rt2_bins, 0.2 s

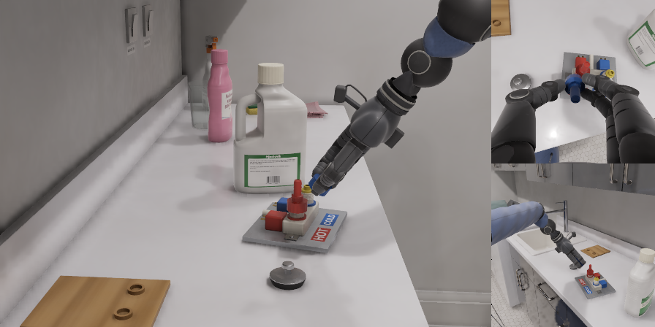R 707 -307 130, 59 -5 -81, 0 -100 6, 27, tips 0 -25 176, 15 25 178, -15 25 178. Base. Camera 506 693 469, 31 -90 -29, -94 -33 0

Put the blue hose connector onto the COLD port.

0 115 108 130 120 153 131 234 128 128 128 128 128 128 128 128 128 128 128 128
